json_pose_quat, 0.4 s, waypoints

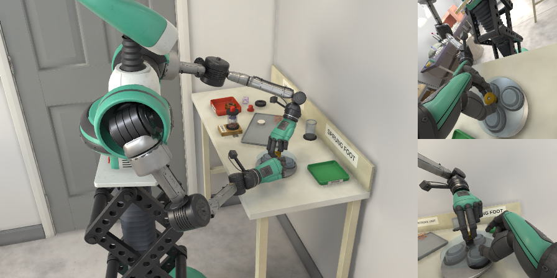R 484 147 58, 42 79 -46, 85 -16 50, 21, tips 15 22 124, 15 72 126, 7 44 74, -10 40 66, -21 39 59. L 498 207 65, 1 -2 -100, 73 68 0, 24, tips 20 -27 124, 24 -67 125, 6 -65 125, -10 -42 56, -22 -42 51. Base. Camera 165 -1260 1020, 4 86 -51, 100 -7 -3
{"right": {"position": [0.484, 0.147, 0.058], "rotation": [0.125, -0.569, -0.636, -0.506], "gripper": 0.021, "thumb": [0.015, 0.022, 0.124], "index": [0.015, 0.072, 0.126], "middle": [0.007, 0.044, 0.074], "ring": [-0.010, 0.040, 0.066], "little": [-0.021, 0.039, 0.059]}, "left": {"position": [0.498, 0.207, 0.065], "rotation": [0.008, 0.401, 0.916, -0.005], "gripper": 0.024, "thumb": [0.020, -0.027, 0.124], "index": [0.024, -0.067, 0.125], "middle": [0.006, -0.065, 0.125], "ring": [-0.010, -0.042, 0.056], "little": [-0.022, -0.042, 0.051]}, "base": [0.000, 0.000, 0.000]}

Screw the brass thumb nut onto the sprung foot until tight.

{"right": {"position": [0.484, 0.146, 0.056], "rotation": [0.124, -0.569, -0.637, -0.506], "gripper": 0.026, "thumb": [0.012, 0.018, 0.124], "index": [0.016, 0.072, 0.126], "ring": [-0.010, 0.040, 0.065]}, "left": {"position": [0.497, 0.208, 0.065], "rotation": [-0.001, 0.464, 0.886, -0.001], "gripper": 0.009, "thumb": [0.012, -0.037, 0.121], "index": [0.023, -0.061, 0.124], "middle": [0.006, -0.062, 0.123], "ring": [-0.010, -0.043, 0.056], "little": [-0.021, -0.041, 0.052]}}
